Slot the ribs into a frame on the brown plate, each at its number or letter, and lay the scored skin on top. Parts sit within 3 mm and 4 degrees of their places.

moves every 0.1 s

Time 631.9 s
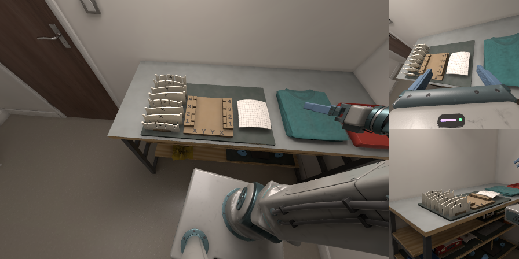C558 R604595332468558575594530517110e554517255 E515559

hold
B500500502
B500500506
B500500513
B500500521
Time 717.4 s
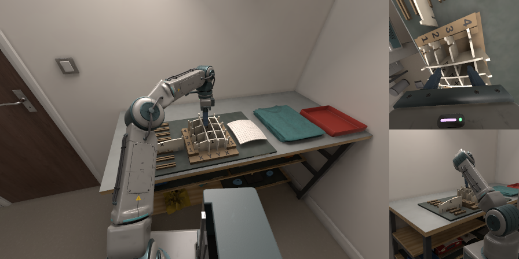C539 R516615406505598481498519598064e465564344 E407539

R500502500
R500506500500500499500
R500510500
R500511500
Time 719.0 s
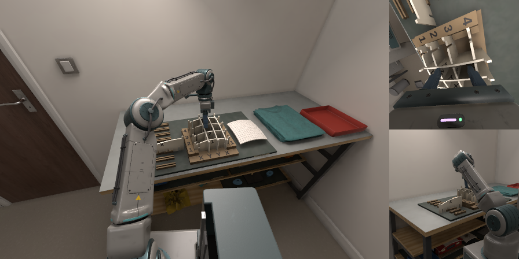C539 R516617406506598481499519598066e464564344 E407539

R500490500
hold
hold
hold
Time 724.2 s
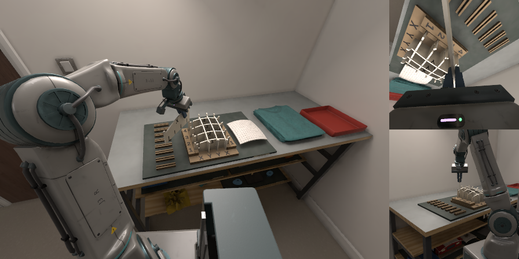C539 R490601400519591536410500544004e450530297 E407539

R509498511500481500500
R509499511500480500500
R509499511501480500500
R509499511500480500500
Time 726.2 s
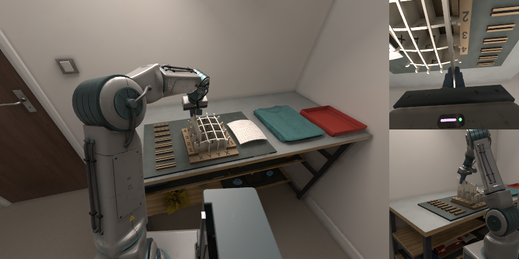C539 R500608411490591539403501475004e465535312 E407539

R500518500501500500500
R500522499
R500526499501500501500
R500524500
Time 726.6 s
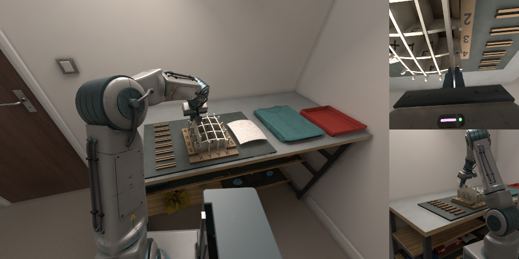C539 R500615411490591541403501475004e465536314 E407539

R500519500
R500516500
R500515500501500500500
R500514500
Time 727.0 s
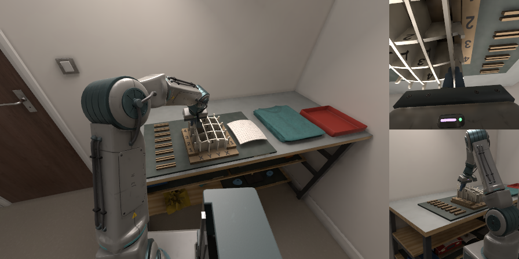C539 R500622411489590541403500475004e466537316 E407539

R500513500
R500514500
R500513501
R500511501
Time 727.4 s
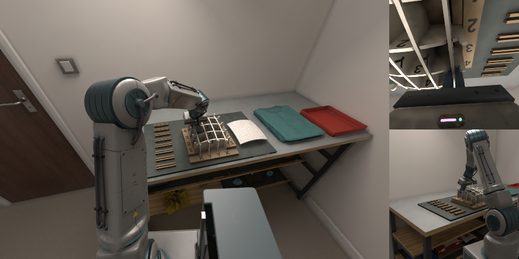C539 R500627411489590542403500475004e466538317 E407539

R500510501499500499500
R499510502498500499500
R499511502498500499500
R499512502
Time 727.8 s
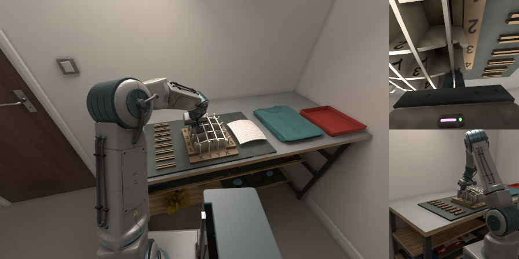C539 R500628412490591541403500475004e466538319 E407539

R499512502
R500509501
R500506501499500500500
R500503500
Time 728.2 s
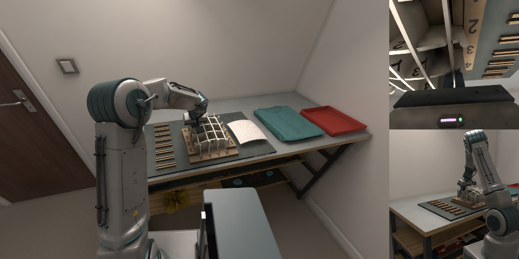C539 R500628412490591540403501475004e466539319 E407539

R500501500
R500500499
hold
hold
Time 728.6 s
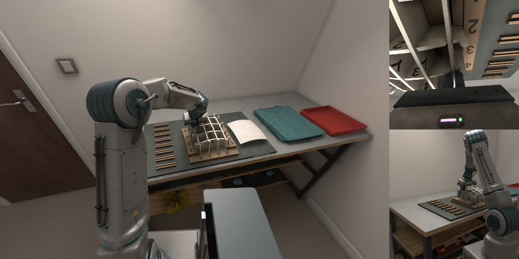C539 R500628412490591540403500475004e465539318 E407539

hold
R500500500500500500518
hold
R500500500
hold
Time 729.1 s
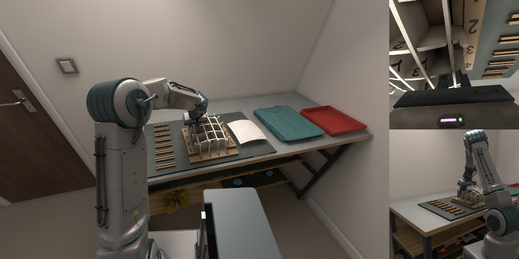C539 R500629412490591540403500475022e466539318 E407539

R500498499
R501493498
R501484498
R500474499
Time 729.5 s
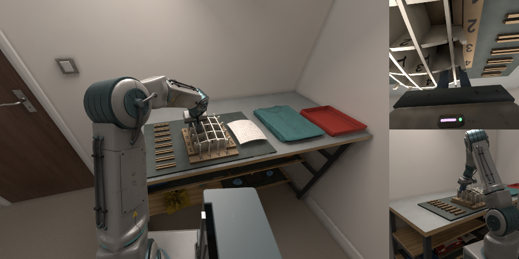C539 R500624411490591540403500475022e465538317 E407539

R502466498
R507460496501500500500
R519467491502500500500
R533484484503500501500
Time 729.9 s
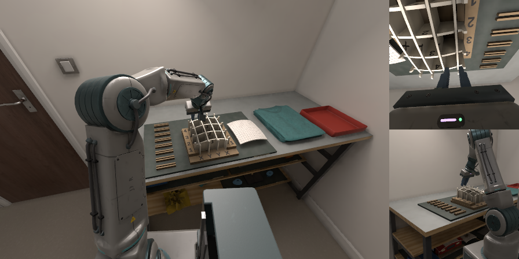C539 R505610408490590542403501475022e467534311 E407539

R539501481503500501500
R535511483503500501500
R523515488
R511518495501500500500
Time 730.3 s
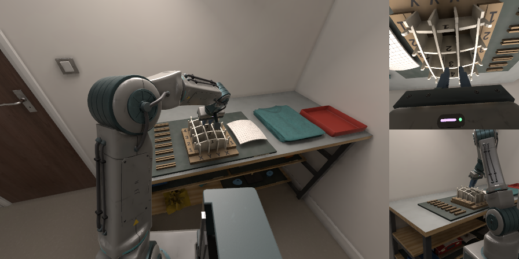C539 R517615402489589545403500475022e472534310 E407539

R502518499e499504507
R499515501
R499510501
R499508502
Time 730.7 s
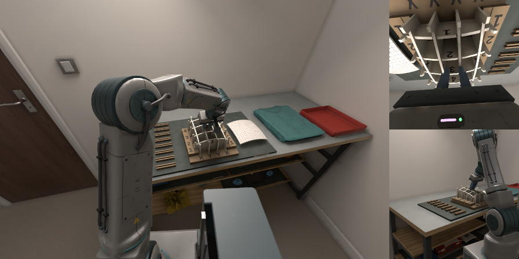C539 R518619403489588546403501475022e473535312 E407539

R499505502
R499501501
R502494501
R508484502
R518483504
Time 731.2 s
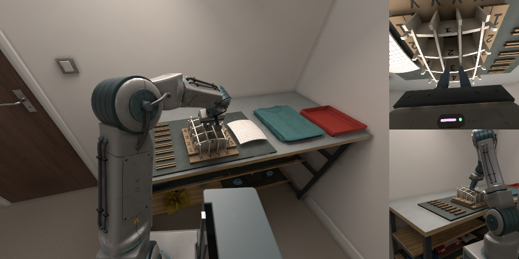C539 R519616403489589545403501475022e473535312 E407539

R528492506
R527505507
R516513505
R505514502
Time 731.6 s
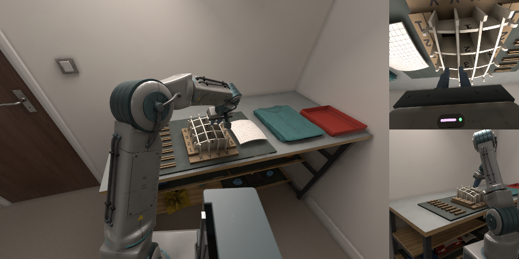C539 R528616405489589545403500475022e477538317 E407539

R500513500
R500509500
R500508502
R500505502
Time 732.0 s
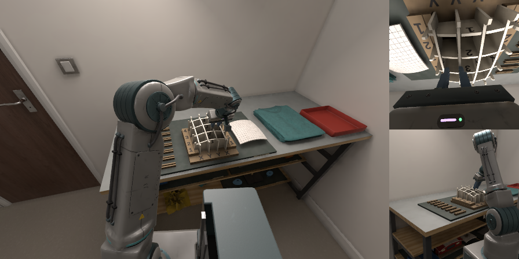C539 R529619405489588545403500475022e478539318 E407539

R500500501
R504493502
R511484503
R521485504
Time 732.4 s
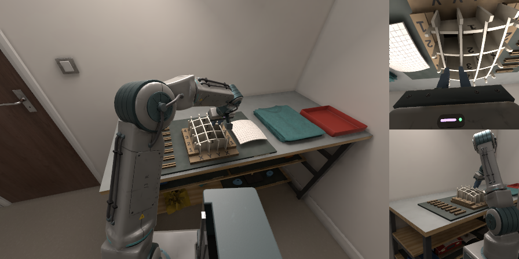C539 R530616406489589545403500475022e479539318 E407539

R529497506
R526510506
R514518504
R502518501
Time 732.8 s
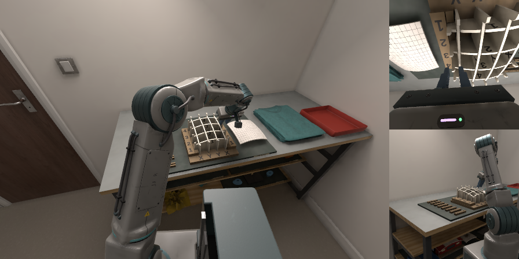C539 R539618408489589545403500475022e484543323 E407539

R499516501
R499510501
R499507501
R499505501
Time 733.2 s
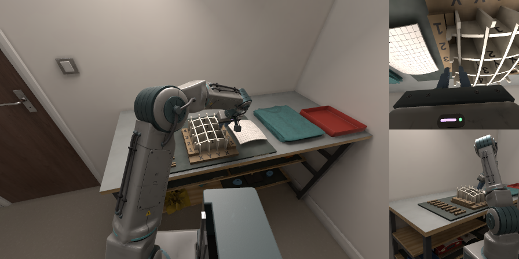C539 R540621408489588545403501475022e485544324 E407539

R500501501
R500493501
R500483501500500500500
R500478499
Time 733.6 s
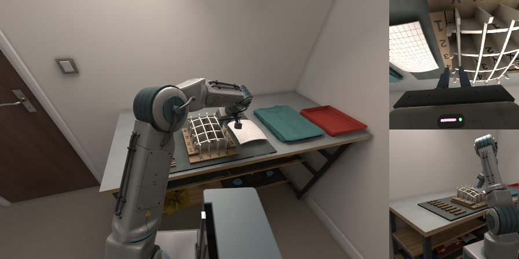C539 R539617408489589545403500475022e484544323 E407539

R500482498
R500489500
hold
hold
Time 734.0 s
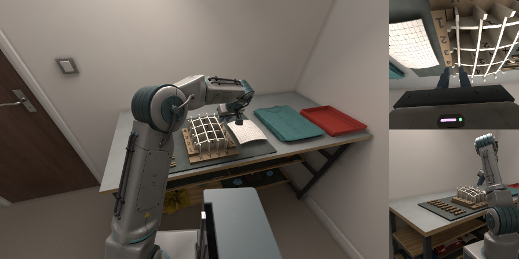C539 R539613408489589545403500475022e484543322 E407539

hold
R499495500
R500489499
R503481498501502503500
R506477497502505507500
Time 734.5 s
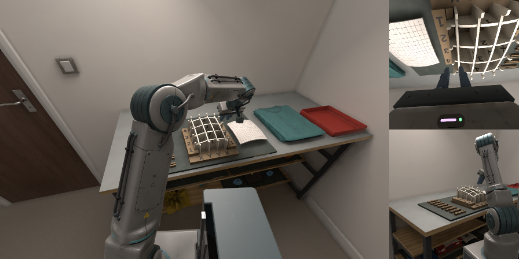C539 R540609408488588545403499476022e484542321 E407539

R510483496503508511500
R513493495503509513500
R514501494504510514500
R514503494504510515500
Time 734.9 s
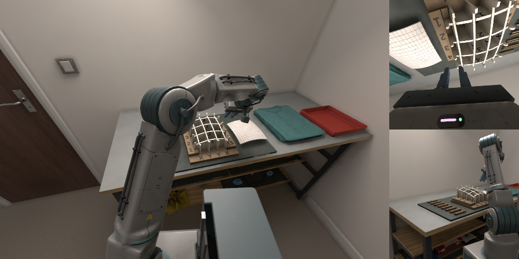C539 R544605406479583551402483488022e490543320 E407539

R514503493504510515500
R515504494504510515500
R515504494504510515500
R515504494504510515500
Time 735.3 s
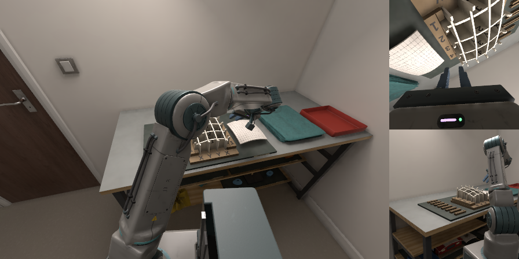C539 R550606403470575559407463500022e497545319 E407539

R515504494504510515500
R515504494504510515500
R515503494504510515500
R516504494503510515500
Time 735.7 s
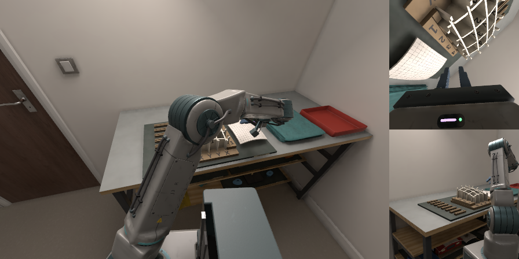C539 R557608401464564568418443511022e504547319 E407539

R515504494503510515500
R516503494504510514500
R516503494504510514500
R516504494504510515500
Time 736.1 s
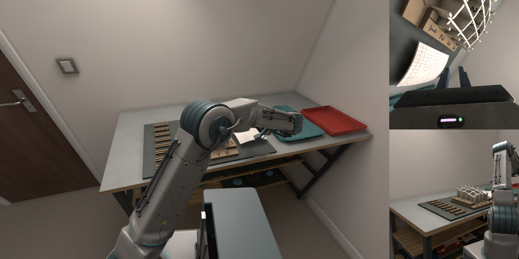C539 R563609399462553576434427518022e510550318 E407539

R516504494504510515500
R517503494504511515500
R517503494504511515500
R516503494504510515500
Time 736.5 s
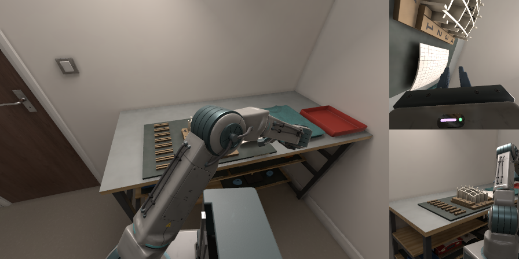C539 R569611397464542583452415522022e516553316 E407539

R517503493504510514500
R517504493504510514500
R517504494504510515500e509508499
R517504494504510515500e507509504
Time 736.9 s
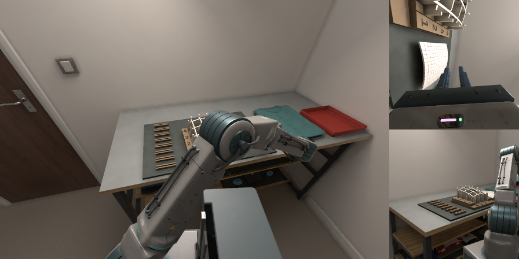C539 R576612394469531590474406523022e521556315 E407539

R515508495503509513500e505510507
R512512496502507510500e506510505
R508514497502505506500
R504512498501502503500
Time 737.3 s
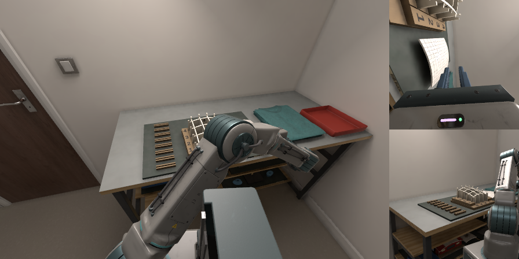C539 R582617392475522594494402521022e523560317 E407539

R501507499
R500503500
hold
hold
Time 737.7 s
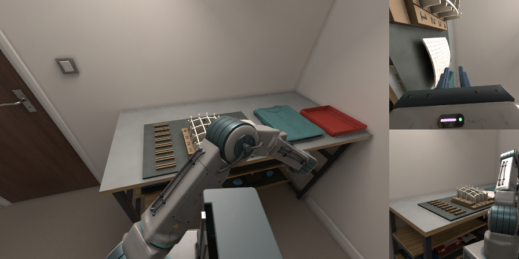C539 R583618392475521594495402521022e524561317 E407539

R500503501501501500540
R500506502503501501540
R499511503505500502540e505512508
R499515504507500502518e506518513
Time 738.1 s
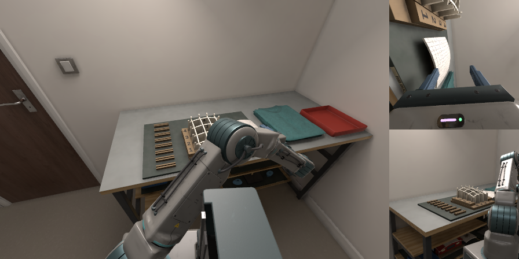C539 R583622393475516596496401516081e525563318 E407539

R498516506508500501500e506519512
R498514508507500501500
R497509510505500501500
R496505512
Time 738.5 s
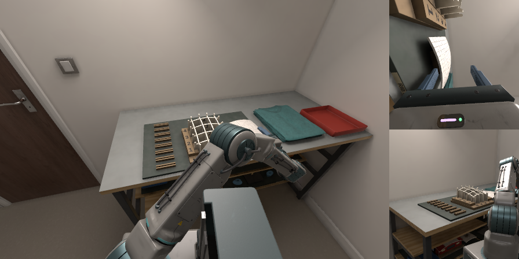C539 R582627396475507597498400507080e527569322 E407539

R497502512
R498500509
R499500505
R499500502
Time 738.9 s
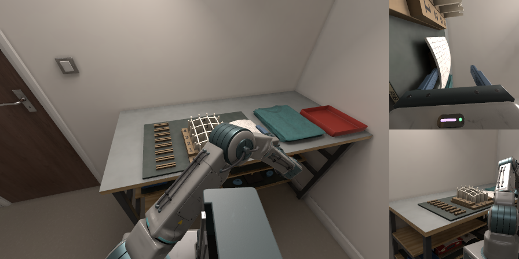C539 R581627399475508597498400507080e527570323 E407539

hold
hold
R500500500500500500460
R500500500500500500460
R500500500500500500460
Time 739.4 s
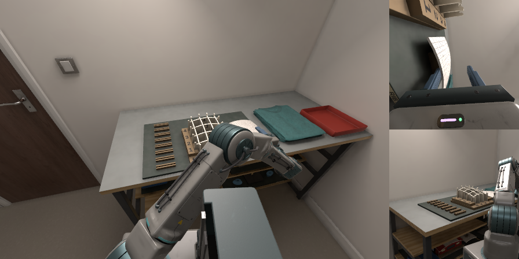C539 R581627399475508597498400507048e527570323 E407539

R500500500500500500460
R500500499500500500461
hold
hold
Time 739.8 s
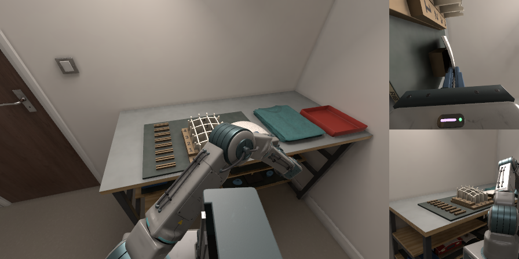C539 R581627399475508597498400507004e527570323 E407539

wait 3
R500499500
R500495500
R500489500
R500478500
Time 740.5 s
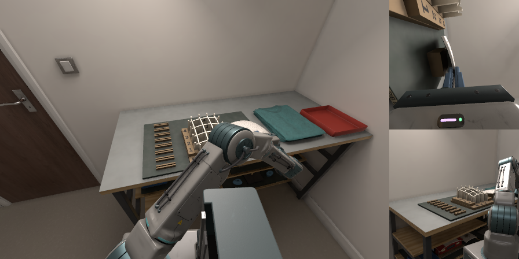C539 R581625399475508597498400507004e526569323 E407539

R499468500
R496458498
R490453497501500500500
R478456494503500501500
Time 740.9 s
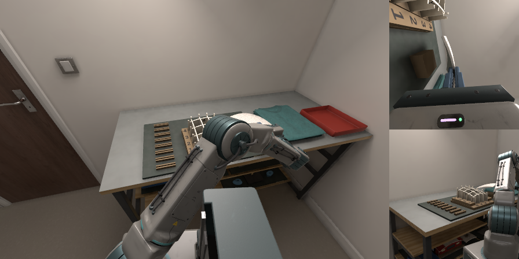C539 R579609399476507597498400507004e521560319 E407539

R464467491505500501500
R455482488507500501500
R451493487507499502500
R449501486507499502500
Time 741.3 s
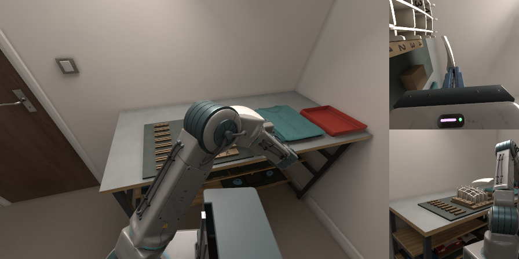C539 R563600394476499597500400499004e511548314 E407539

R448503486507499501500
R448504486507499501500
R449504486506499502500
R450505486506499502500
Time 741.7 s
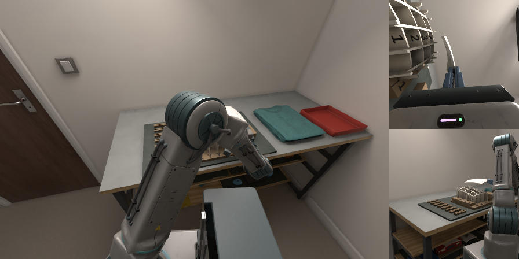C539 R541602388476489596503401489004e502541310 E407539

R452507487506499501500
R462514490505500501500
R474521493504500501500
R487521496
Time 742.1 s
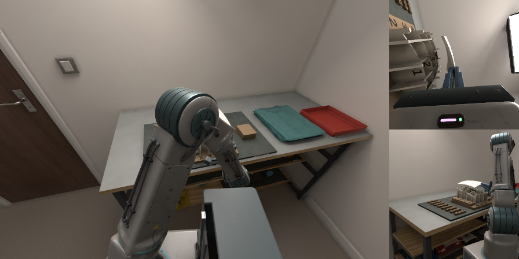C539 R526607383476482595504402482004e500541312 E407539

R496516499
hold
R500502500
hold
hold
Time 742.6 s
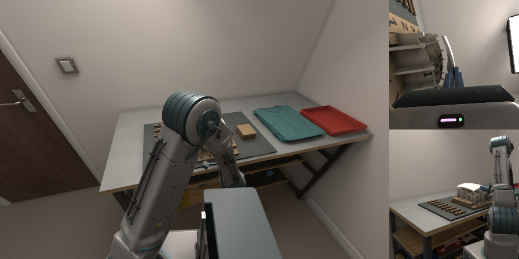C539 R524611383476481595504402482004e501543314 E407539

R501504499
R501507499
R501510499
R500510499
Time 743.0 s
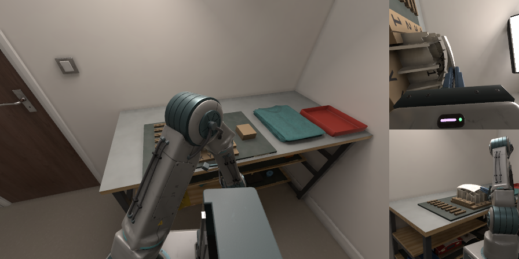C539 R524614382476481595505402482004e503545316 E407539

R500510499
R500509500
R500505500
R500502500
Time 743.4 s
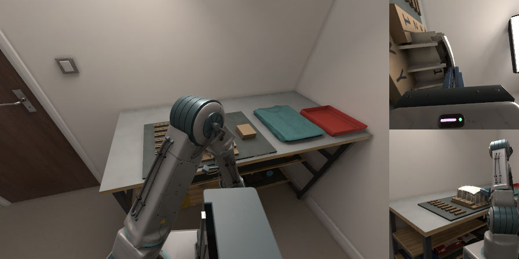C539 R524617382476481595504402482004e504547318 E407539

hold
hold
R500500500500500501512
hold
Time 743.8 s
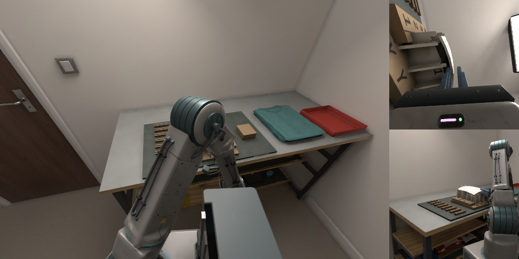C539 R525617382476481595505402481016e505548318 E407539

hold
hold
R500500500499500499500
R500501500497500499500
R500501501495500499500
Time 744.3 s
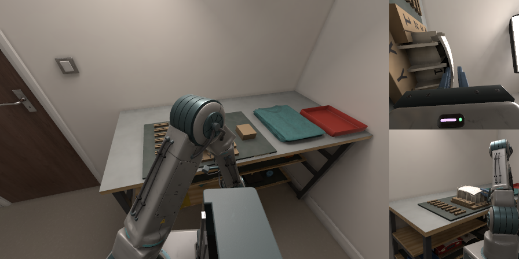C539 R525617382475483595505402483016e504547318 E407539

R500502501493500498500
R500503501493500498500
R499506501493500498500
R500507501495500499500
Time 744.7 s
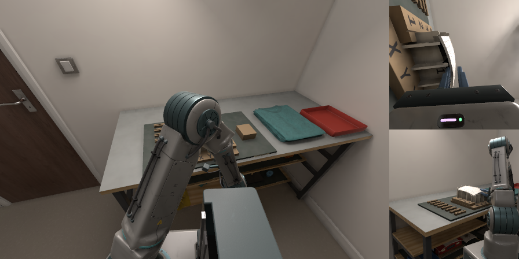C539 R524619383475492597502400493016e501544316 E407539

R500507501497500499500
R500508500
R500509500
R501508496
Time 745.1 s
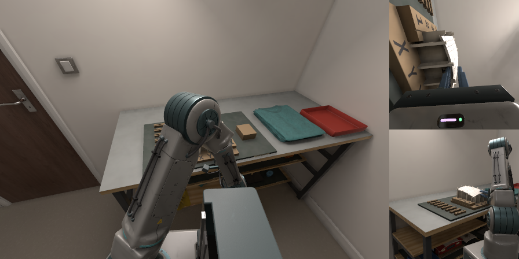C539 R524622383475495597501400495016e502546317 E407539

R503506490
R503503486
R503501486
R502500491
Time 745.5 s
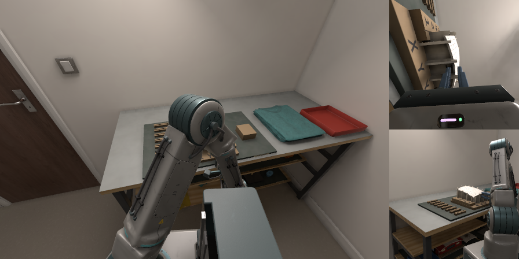C539 R526624378475495597501400495016e504547317 E407539

R501500496
hold
hold
R501497496500500500540
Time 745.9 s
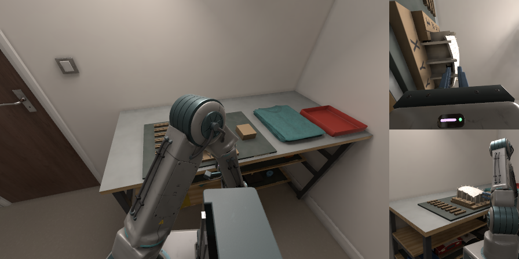C539 R526624377475495597501400495016e504547317 E407539

R502493492499500500540
R503486487496500499540
R503480484493500499540
R502478486488500497537
